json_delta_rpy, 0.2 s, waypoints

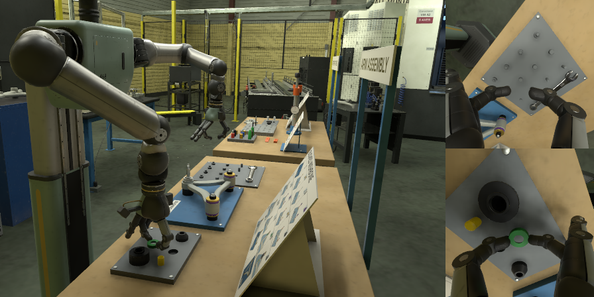R 447 -309 19, -1 0 -100, -89 45 1, 27, tips 0 -24 128, 23 89 140, 0 20 130, -23 88 141. L 372 413 149, -1 0 -100, 72 70 -1, 27, tips 0 23 129, 23 -101 131, 0 -21 130, -23 -102 129. Base. Camera 857 -1073 499, -28 93 -24, 96 29 3

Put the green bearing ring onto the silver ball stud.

{"right": {"position": {"x": -2.4, "y": 13.6, "z": 21.7}, "rotation": {"roll": -0.1, "pitch": 0.0, "yaw": -0.3}, "grip": 0.10, "thumb": {"thumb_x": 0.0, "thumb_y": 7.8, "thumb_z": -3.4}, "index": {"index_x": 0.0, "index_y": -0.5, "index_z": 0.4}, "middle": {"middle_x": 0.0, "middle_y": -11.0, "middle_z": -5.0}, "ring": {"ring_x": 0.0, "ring_y": 1.5, "ring_z": -1.4}}, "left": {"position": {"x": 0.0, "y": -0.2, "z": 0.2}, "thumb": {"thumb_x": 0.0, "thumb_y": -0.6, "thumb_z": 0.0}, "index": {"index_x": 0.0, "index_y": -2.8, "index_z": -2.0}, "middle": {"middle_x": 0.0, "middle_y": -0.1, "middle_z": -0.1}, "ring": {"ring_x": 0.0, "ring_y": 0.7, "ring_z": 0.6}}, "base": {"forward": 0.0, "left": 0.1, "turn_left": 0.0}}
